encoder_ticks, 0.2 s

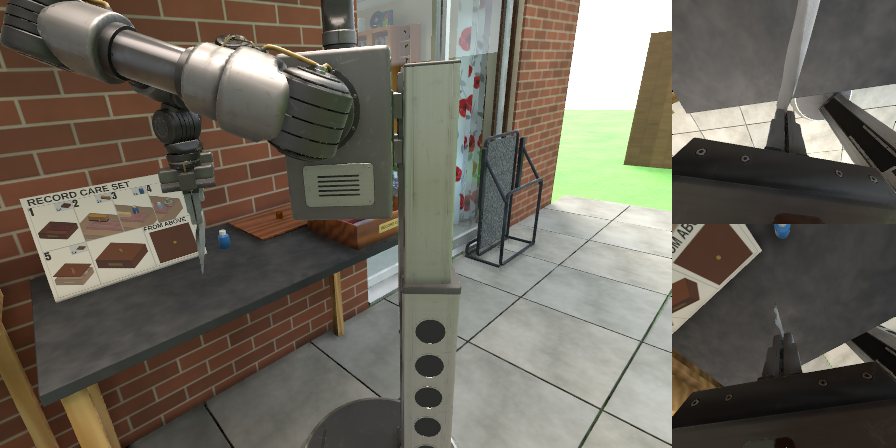R joints 115 21 -116 111 -66 16 -117, 489 -159 234, 0 0 -100, -90 -43 0, 2. L joints 112 2 -105 116 -67 13 139, 405 20 233, 0 0 -100, -90 -43 0, 2. Torso joints 776. Base. Camera -33 763 491, 14 -93 -35, -99 -13 -7
3354,2285,723,3314,1297,2225,716,2,3325,2071,849,3367,1283,2200,3633,2,776,0,0,2048

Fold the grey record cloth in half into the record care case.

3355,2289,723,3318,1297,2223,717,6,3326,2069,850,3368,1282,2201,3636,5,776,-14,0,2003
